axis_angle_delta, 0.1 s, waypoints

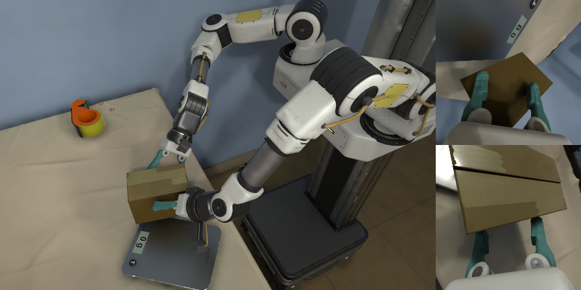R 573 -33 106, 63 40 -67, 77 -18 61, 72. L 597 81 108, 51 -59 -62, 68 -16 72, 65. Camera 675 508 784, -30 -62 -73, -90 43 0

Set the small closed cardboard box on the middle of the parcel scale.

right position: 0.2 6.7 -0.4; rotation: 0.38 -0.22 0.90 0.9
left position: 0.1 5.6 -0.5; rotation: -0.68 0.53 -0.50 0.5; gripper: 6.5
